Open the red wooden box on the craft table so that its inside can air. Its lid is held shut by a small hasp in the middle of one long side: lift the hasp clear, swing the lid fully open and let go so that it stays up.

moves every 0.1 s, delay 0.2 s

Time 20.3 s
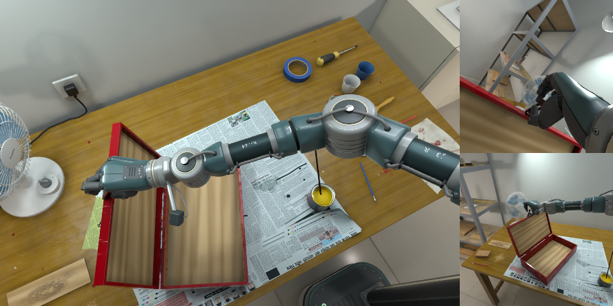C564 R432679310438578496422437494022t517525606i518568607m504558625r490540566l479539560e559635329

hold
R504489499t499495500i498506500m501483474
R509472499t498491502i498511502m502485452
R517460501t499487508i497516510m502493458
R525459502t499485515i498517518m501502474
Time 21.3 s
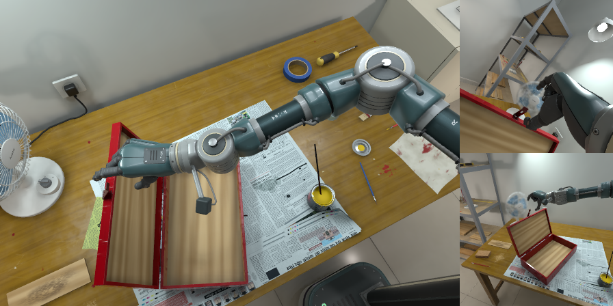C564 R453659312437578497422437495049t515503625i515590626m506543574r490540566l479539560e574614346

R543498502e525474512
R529500501
R514500500
hold
hold
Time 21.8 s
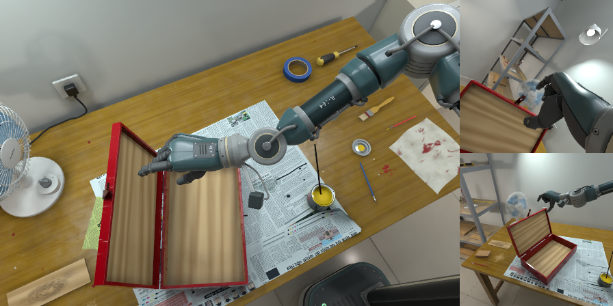C564 R469658313437578496422437495049t515503624i515590625m506543574r490540566l479539560e585602351

hold
hold
R502498499
hold
hold
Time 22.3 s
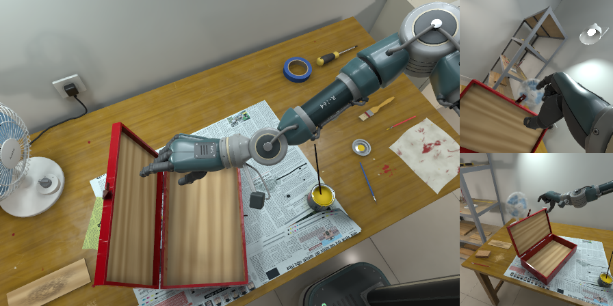C564 R469658313438578496422438495049t515503624i515590625m506543574r490540566l479539560e585602351

R501499499
hold
hold
hold
hold
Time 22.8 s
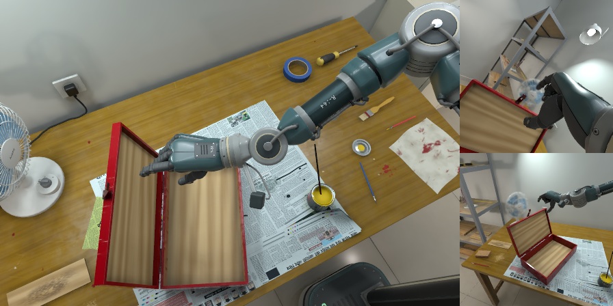C564 R469658313438578496422438495049t515503624i515590625m506543574r490540566l479539560e585602351

done
